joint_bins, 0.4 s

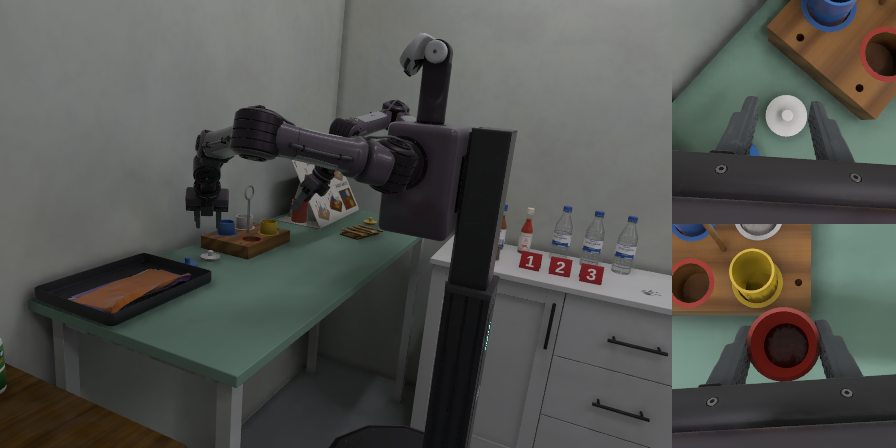R joints 114 43 -108 128 -71 -20 -11, 481 -125 139, 54 5 -84, 9 -100 0, 53. L joints 107 48 -115 92 -43 16 -94, 614 163 110, 32 -44 -84, -81 -59 0, 43. Torso joints 712. Base. Camera -263 1259 489, 39 -89 -25, -90 -42 8

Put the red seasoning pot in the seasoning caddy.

128 128 128 128 128 128 128 99 130 155 117 137 133 121 126 80 129 128 128 128
